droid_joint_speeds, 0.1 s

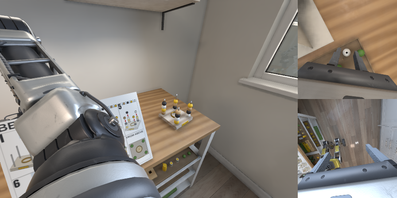R joints 6 138 21 91 -38 109 -163, 305 -352 446, 0 0 -100, 0 -100 0, 110. L joints 34 130 -134 82 -24 53 132, -212 569 64, -26 -32 -91, -78 62 0, 39. Torso joints 366. Base. Head 62 30. Camera 83 80 465, 41 77 -50, 88 -47 0

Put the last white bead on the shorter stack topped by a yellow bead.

[0.00, 0.01, 0.00, 0.00, 0.01, 0.00, 0.01, 0.00, 0.13, -0.14, -0.14, -0.07, 0.03, -0.10, 0.01, 0.64, 0.000, 0.000, 0.000, 0.00, 0.00, 0.00]
